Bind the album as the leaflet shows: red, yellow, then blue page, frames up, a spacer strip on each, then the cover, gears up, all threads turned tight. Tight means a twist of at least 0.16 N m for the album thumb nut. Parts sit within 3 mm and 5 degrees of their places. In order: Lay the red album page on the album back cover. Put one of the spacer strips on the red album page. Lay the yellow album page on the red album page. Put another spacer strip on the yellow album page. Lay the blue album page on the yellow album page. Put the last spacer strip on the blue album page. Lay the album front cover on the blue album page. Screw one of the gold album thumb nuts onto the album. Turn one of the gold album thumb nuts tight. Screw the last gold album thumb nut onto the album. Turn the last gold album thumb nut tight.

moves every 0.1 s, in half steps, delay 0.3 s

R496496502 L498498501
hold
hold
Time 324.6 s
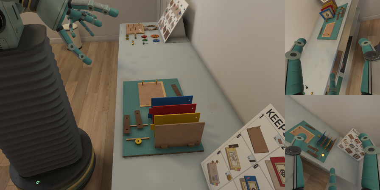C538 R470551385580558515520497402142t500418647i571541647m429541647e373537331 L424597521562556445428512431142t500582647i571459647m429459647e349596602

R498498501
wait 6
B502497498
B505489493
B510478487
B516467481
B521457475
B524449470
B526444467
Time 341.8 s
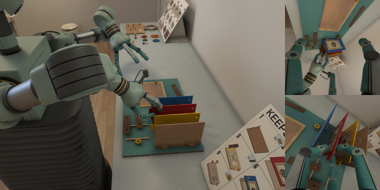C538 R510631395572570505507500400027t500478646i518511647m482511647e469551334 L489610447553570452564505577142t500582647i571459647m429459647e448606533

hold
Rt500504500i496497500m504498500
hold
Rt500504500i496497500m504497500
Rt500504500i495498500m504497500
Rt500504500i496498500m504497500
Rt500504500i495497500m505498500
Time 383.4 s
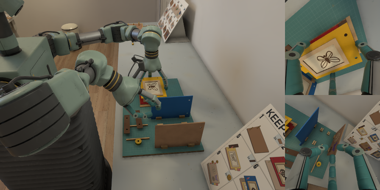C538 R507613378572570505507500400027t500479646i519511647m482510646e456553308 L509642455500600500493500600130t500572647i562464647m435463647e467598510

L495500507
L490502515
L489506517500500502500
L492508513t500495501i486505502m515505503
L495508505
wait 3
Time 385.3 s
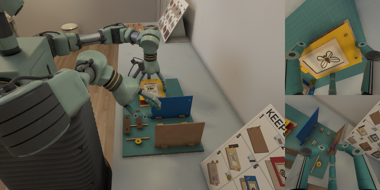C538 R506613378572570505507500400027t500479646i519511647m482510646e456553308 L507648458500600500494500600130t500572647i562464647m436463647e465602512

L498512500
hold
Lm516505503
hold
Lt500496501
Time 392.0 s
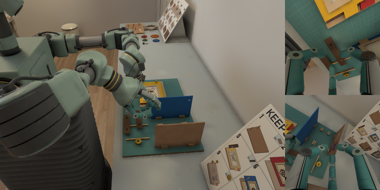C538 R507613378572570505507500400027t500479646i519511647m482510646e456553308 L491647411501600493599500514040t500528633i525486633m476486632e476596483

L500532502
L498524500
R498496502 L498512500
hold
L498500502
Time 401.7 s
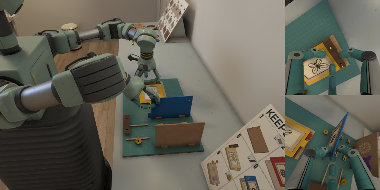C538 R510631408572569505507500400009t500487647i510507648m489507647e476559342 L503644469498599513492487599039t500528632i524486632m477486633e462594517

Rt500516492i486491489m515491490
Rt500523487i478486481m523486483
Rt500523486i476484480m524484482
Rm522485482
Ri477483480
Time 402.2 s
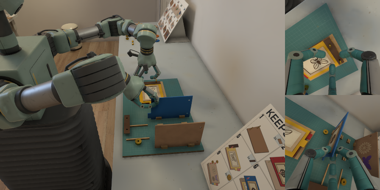C538 R510631408572569505507500400001t500489646i505505646m494505645e476559342 L503641469498599513492487599039t500528632i524486632m477486633e462592517

R496494499 L496494497498502498500t500503500i503498500m497499500
R496486499 L493486493495506493500t500507505i510494509m489494509
R496474499m521484483 L486476486492514487500t500514512i517490514m483490514
R498462500 L478460474485526476500t500523513i517490511m482490511
R498452500 L471446463481536465500t500528508i522487506m479488505
R494436499502498500500 L462430454475548454500t500528503i523487502m477487502
R484424500506494501500 L457420447470556447500t500528500i525485501m477487501
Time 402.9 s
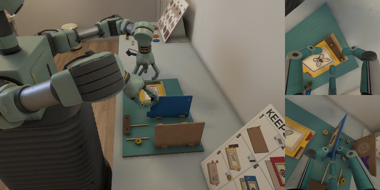C538 R510628408572569505507500400001t500489646i505505646m494505645e475557342 L501638466507599508500492600074t500543644i540477645m460477645e461593520

R453430503519482509500i478482481m520484483 L456416445466560442500t500518500i518490499m484491500
R424448511532468515500 L456416445466560442500m490494499
R413468513541456520500i476484479m522485481 L461424450471554449500t500505499
R421482516545452521500 L468436457476546458500
R437490519547450523500 L477452466480534469500t500501499
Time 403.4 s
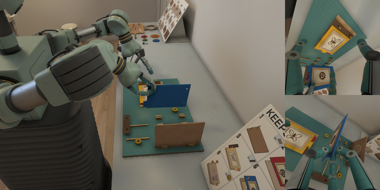C538 R503614409568571518516510402001t500489646i505505646m495505645e469553331 L494621454543587476540506591142t500580647i570460647m431460647e452597530

R448494521549450524500 L483468477485524478500
R463496521547452523500 L490482488
R477496521547452523500 L495490495
R493494519541458520500
R506494517536464518500
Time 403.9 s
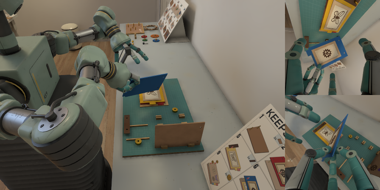C538 R488612415539566564545547424001t500489646i505505646m495505645e466573307 L489610447553570452564504577142t500582646i571459646m429459647e447603534

R510496516527474512500
R508496511519482509500
R503496507512490504500
hold
hold
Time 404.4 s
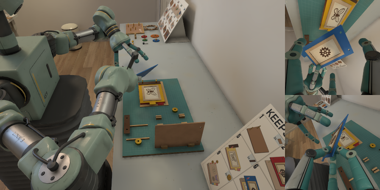C538 R488611419512551585553569451001t500489646i505505646m495505645e464588301 L489610447553570452564505577142t500582646i571459646m429459647e447603534

R498498500
hold
hold
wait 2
R496498501
hold
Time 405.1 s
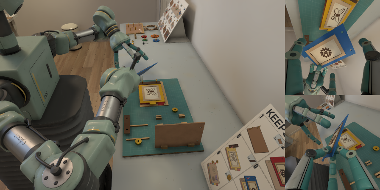C538 R488610419510549586554570454001t500489646i505505646m495505645e464589301 L489610447553570452564505577142t500582646i571459646m429459647e447603534

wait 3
R498498500
hold
hold
L505508493498502498500
L512518486496502497500
L519528479
L522530477498502500500
L522528477
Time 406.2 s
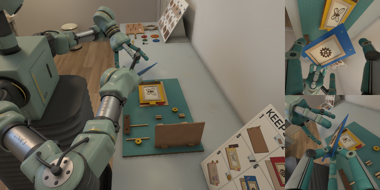C538 R488610420510549586554570454001t500489646i505505646m495505645e464590301 L490611446553569451564505576142t500582646i571459646m429459647e448605534

L517522480
L510512487
hold
hold
hold
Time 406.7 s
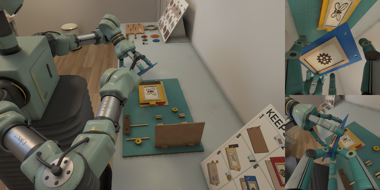C538 R488611420510549586554570454001t500489646i505505646m495505645e464590301 L495618441552569450565506576142t500582646i571459646m429459647e450610530

hold
Lt500495500i496502500m504502500
Lt500494500i495502500m504503500
Lt500494500i495502500m504502500
Lt500496500i496502500m504502500
Lt500497500i496503500m504502500
Lt500502500i500501500m504502500
Lt500499501i497502501m502501501
Lt500495502i492504502m507504502
Lt500490502i486508503m512507503
Lt500491502m513507503
hold
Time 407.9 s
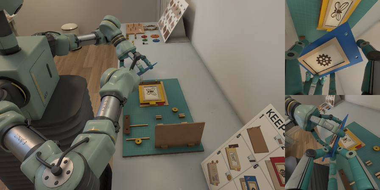C538 R488611420510549586554570454001t500489646i505505646m495505645e464590301 L495618441553569450565505576132t500574647i564464647m436463647e450610530

Li487506503
hold
Lm512505503
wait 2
Rt500511494i487491491m512492492
Rt500499500i499500500m501500500
Rt500499500i501501500m499501500
Rt500498500i502501500m498501500
Rt500497499i503501499m497501499
Rt500492499i509504499m493503500
Rt500492500i512505500m490504501
Rt500495501i510504501
Ri505502501 Li486505502m512505502
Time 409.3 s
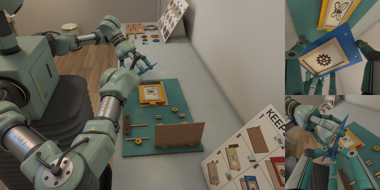C538 R488610420510549587554570454009t500485646i508507646m492507645e464590301 L495618441553569450565506576130t500573647i564464647m437464648e450610530

Rm497501501
R497494495
R494488485
R495482467498502500500 L500500502500498502500
R498480449494506497500 L501506504503492507500
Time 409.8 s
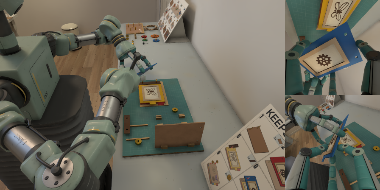C538 R488610419510549587554570454027t500478647i518511646m482511646e464590301 L495618441553569450565505576130t500573647i563464647m436464647e450610530

R504486434484514496500 L507514509506484515500i487505503m513504503
R516502421471526490500 L514522512511478524500
R527520415460536486500e461444474 L522532517513470534500
R533530412454544485500 L527540522518462541500
R536532410450546484500 L531546525519456547500
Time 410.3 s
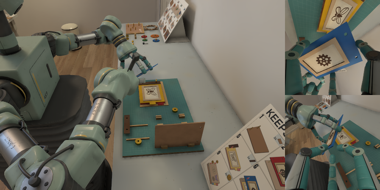C538 R489608408519556581552564444027t500478647i518511646m482511647e457585294 L497620442551574456558508581130t500573647i564463647m437463648e452608529

R536530408450548482500 L532548527521452550500
R536530410450546482500 L534552527521452552500
R535530414452544483500 L532550527523454550500
R531526426456540485500 L531546525519458545500i485506502m513505502
R528524437462534486500 L525538522516464539500
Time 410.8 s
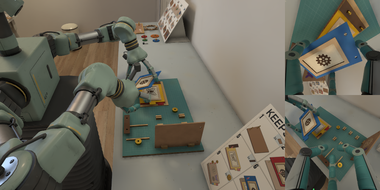C538 R498617386549575544532532411027t500478647i518511646m482511647e452574292 L503632449529594482525511596130t500573648i564463647m437463648e460601520

R519518452469528489500 L519530519514472530500
R513512466477520492500 L514522514511480522500
R507504479484512496500 L507512509506486513500
R502502488492506497500
hold
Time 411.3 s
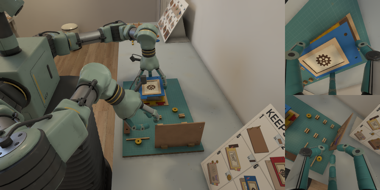C538 R505622371564577509510504401027t500478647i518511646m482511647e455567298 L508641454503600499496501600130t500573648i563464647m436463647e466598510

hold
hold
hold
hold
hold
hold
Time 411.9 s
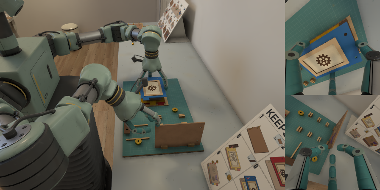C538 R506623369565576505507500400027t500478647i518511646m482511647e455566298 L509642454500600500493500600130t500573648i563464647m436463647e467598509

hold
L500498502
Lt500494501i485505503m514505502
hold
L498498502
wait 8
L493498509
L490502515502502500500
L489506517
L492510513
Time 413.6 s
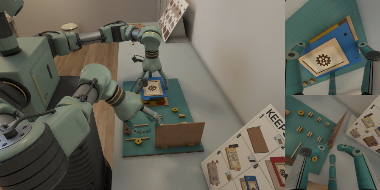C538 R506623369565576505507500400027t500478647i518511646m482511647e455566298 L509642455500600500493500600130t500572647i563463647m437463647e467598510

hold
L497502504
Lt499495501i484506503m515504503
hold
hold
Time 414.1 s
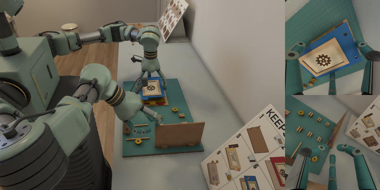C538 R506623370565576505507500400027t500478647i518511646m482511647e455566298 L508644457500600501494499600130t500572647i563463647m437463647e466599512

L498500500
L498504500
L498510500
L498512502
L496512501500500502500
L498510502
L498510500
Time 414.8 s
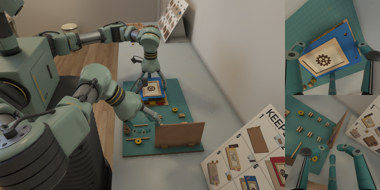C538 R506623369565576505507500400027t500478647i518511646m482511647e455566298 L508646457500600501494499600130t500572647i563463647m437463647e466600512

L498510500
L498512500
L498510502
L498506502
hold
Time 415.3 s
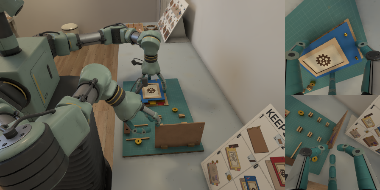C538 R506623370565576505507500400027t500478647i518511646m482511647e455566298 L508649457499600501494499600130t500572647i563463647m437463647e465602512

hold
Lt499496501i485505503m514504503
L498496500t500498501i493502502m507502502
L498494500t500501500i501500500m499500500
L498492500t500501500i501499500m499499500
L498490500t500503500i502499500m498499500
L498476502t500504500i503498500m497498500
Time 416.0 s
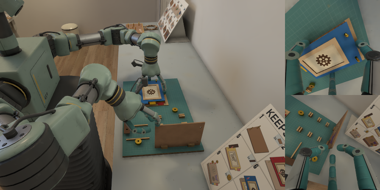C538 R506623370565576505507500400027t500478647i518511646m482511647e455566298 L508650457499600501494499600132t500573648i564463647m436462647e465602512

L498462502t500507500i505497500m496497500
L498452502t500505499m496498500
L498452500t500503499
L498468500
L498482500
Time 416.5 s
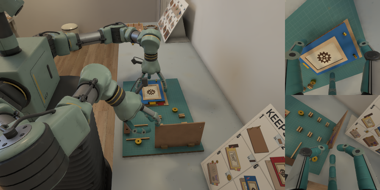C538 R506623370565576505507500400027t500478647i518511646m482511647e455566298 L508644457499600501494499600142t500581647i570459647m430459647e466598512

hold
hold
hold
L495498495498504500500t500495500i497502500m503502500
L490500488498510498500t500487500i490506500m510506500
L485502478498518498500i490506500
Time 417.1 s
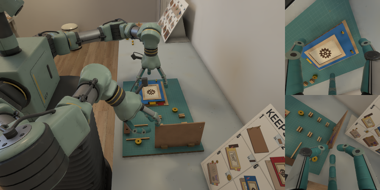C538 R506623370565576505507500400027t500478647i518511646m482511647e455566298 L508640457499600501494499600142t500582646i571459647m429459647e466596511

L482502471498524498500t500491499i491505499m509505499
L479502463498530498500t500494500i491505499m509505499
L475502454498536498500t500495500i490506500m509505500
L470502445498544498500t500495500i489506500m510506500
L465504438498550498500t500494500i489506500m510506500
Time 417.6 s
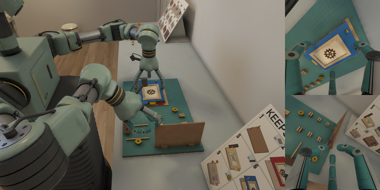C538 R506623370565576505507500400027t500478647i518511646m482511647e455566298 L505641452500600499508501600116t500566646i557467647m443467647e467596510

L463504434496554497500t500493500i490506500m510506500
L462506430496556497500t500492500i490506498m510506500
L460506427496558497500t500492500i490506494m510506496
L460506427496558497500t500491500i490506491m510506492
L460504427496560497500t500491500i489507488m511506487
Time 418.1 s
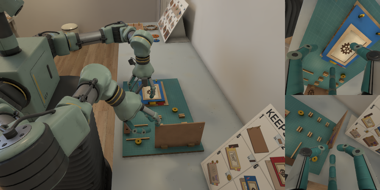C538 R506623369565576505507500400027t500478647i518511646m482511647e455566299 L498642438502600497545502589086t500556647i541476646m458475647e470597503

L460504429496558497500t500488495i491505492m510506490
L460504429496560497500t500488491i497502495m504502494
L460504429496558497500t500489489i497501499m503502498
L462504432496556497500t500489491i499500499
L465504436496552497500t500494499i496502498m504503498
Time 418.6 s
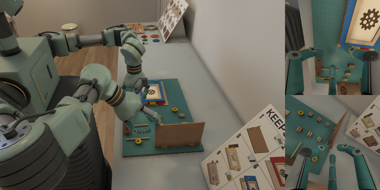C538 R506623369565576505507500400027t500478647i518511646m482511647e455566299 L490644421502600494580502559051t500539642i526485633m473485633e474597492

L468504445496546497500t500504504i499501500m501501500
L471502451496542497500t500502500
L476502460496534497500t500498496e505508466
Re501496504 L481500467496528497500t500495495e504510470
L485500476498520498500t500499498i498501499m502501499
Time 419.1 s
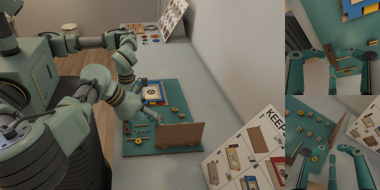C538 R506623369565576505507500400027t500478647i518511646m482511647e455566299 L482646407501600492597501523044t500534637i524486632m475486632e476596481

L491498482498516500500t500499499i495503498m505502498
L493500491t500498500i499500500m501500500
Li502499501m498499501
hold
hold
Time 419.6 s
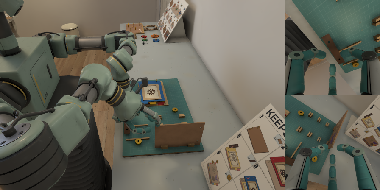C538 R506623369565576505507500400027t500478647i518511646m482511647e455566299 L479646401500599490600501507037t500530633i522488631m478487632e477597476

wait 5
L497508504500500498500
L497518504
L497530504
L497534504
L498532502
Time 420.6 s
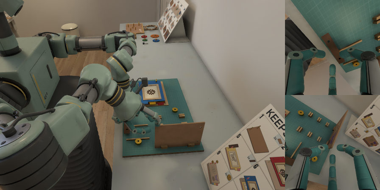C538 R506623369565576505507500400027t500478647i518511646m482511647e455566299 L479647401500599490600500507040t500528633i524486633m475486633e477598476

L498526502
L498514500
hold
hold
hold
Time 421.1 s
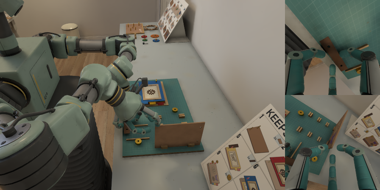C538 R506623369565576505507500400027t500478647i518511646m482511647e455566299 L479654401501600490600500507040t500528633i524486633m475486633e477603477

Lt500495500i496502500m504502500
Lm505502500
Lt500495500i496503500m505503500
Lt500497500i496503500m505503500
Lt500502500i496503500m505503500
Li495503499m505503499
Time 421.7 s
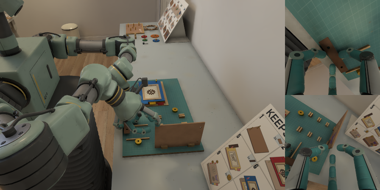C538 R506623369565576505507500400027t500478647i518511646m482511647e455566299 L479655401501600490600500507033t500524633i521487633m479487633e477603477

L498500502t500502499i495503499m505504499
Li495503499m505504499
Li496503500
Li500501500m505504499
Li501500500m505504499
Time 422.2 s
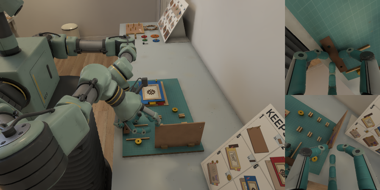C538 R506623369565576505507500400027t500478647i518511646m482511647e455566299 L479655401501599490600500507027t500526633i516491633m484490633e477603477

L500500502
Lm505504499
Lm505505499
hold
Lm504505499
Lm504506499
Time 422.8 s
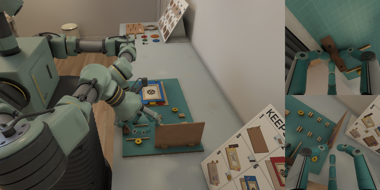C538 R506623369565576505507500400027t500478647i518511646m482511647e455566299 L479655401501599490600500507023t500527633i515491633m489491633e477603477

L500500502m505506499
hold
Lt500506501m505506498
L501500504t500504500i497502498m502505496
Lt500501500i495503497m504506495
hold
